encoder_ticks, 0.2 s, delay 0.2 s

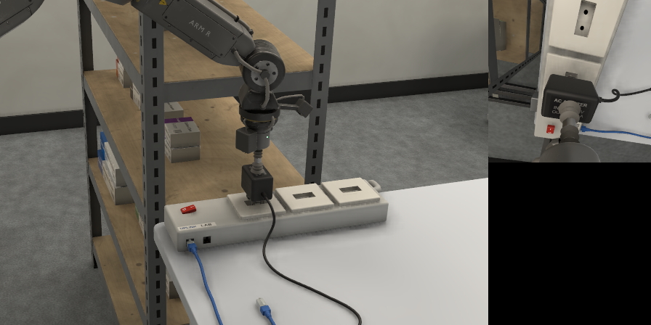R joints -22 57 -27 75 28 54 143, 642 53 110, 1 0 -100, 44 -90 0, 0. Torso joints 491. Camera 193 -1141 751, 30 85 -44, 95 -32 3
1801,2696,1737,2902,2372,2664,3671,0,491

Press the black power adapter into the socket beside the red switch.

1808,2729,1747,2892,2380,2645,3667,0,490
